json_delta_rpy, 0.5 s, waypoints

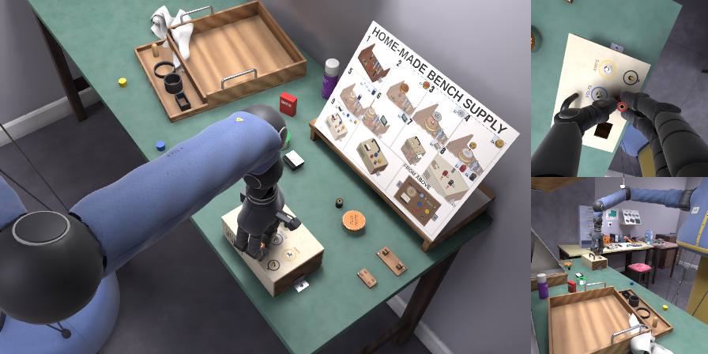R 732 -401 102, -1 -1 -100, -77 -64 1, 4, tips 0 -14 176, 15 10 178, -15 13 178. Base. Camera 608 -994 1159, 13 58 -80, 98 -22 0

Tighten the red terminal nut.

{"arm": {"position": {"x": 1.5, "y": -2.4, "z": 0.0}, "rotation": {"roll": -0.2, "pitch": -0.6, "yaw": -55.6}, "grip": 0.00, "thumb": {"thumb_x": 0.0, "thumb_y": 8.1, "thumb_z": -3.4}, "index": {"index_x": 0.0, "index_y": -5.7, "index_z": -2.4}, "middle": {"middle_x": 0.0, "middle_y": -7.7, "middle_z": -2.9}}, "base": {"forward": -0.4, "left": 0.5, "turn_left": 0.0}}
